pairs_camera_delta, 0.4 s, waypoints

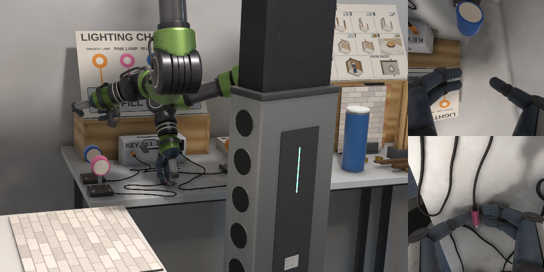R -107 141 1999, -3 97 25, -36 -24 90, 22, tips 0 -20 129, 12 19 130, -12 19 130. L -330 -58 1961, -52 38 77, -83 -2 -56, 43, tips 0 31 129, 12 -30 131, -12 -30 130. Base. Camera 644, 4 -97 -25

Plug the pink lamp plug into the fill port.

R: position x=+0 y=+7 z=+2 rotation rx=+0.0 ry=+0.0 rz=+0.1 grip=-1 thumb thumb_x=+0 thumb_y=+0 thumb_z=+0 index index_x=+0 index_y=+0 index_z=+0 middle middle_x=+0 middle_y=+0 middle_z=+0 | L: position x=+0 y=+0 z=+0 thumb thumb_x=+0 thumb_y=+0 thumb_z=+0 index index_x=+0 index_y=+0 index_z=+0 middle middle_x=+0 middle_y=+0 middle_z=+0 | base forward=+0 left=+0 turn_left=+0.0
